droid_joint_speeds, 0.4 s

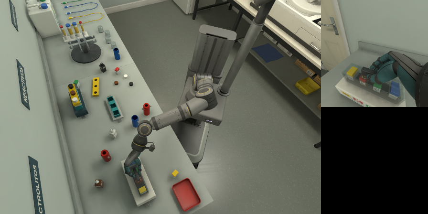R joints 162 -56 113 81 103 48 -18, 662 -167 137, 46 46 -76, 71 -71 0, 15, tips 13 25 104, 18 52 105, 3 52 105. Torso joints 515. Base. Camera 849 -17 1041, -53 -15 -84, -33 94 4

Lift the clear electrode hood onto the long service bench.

[0.00, 0.00, 0.00, 0.00, 0.00, 0.00, 0.00, 1.00, 0.009, 0.071, -0.033, -0.002, -0.048, -0.022, 0.001, -0.026, -0.013, 0.000, 0.000, 0.000, 0.000]
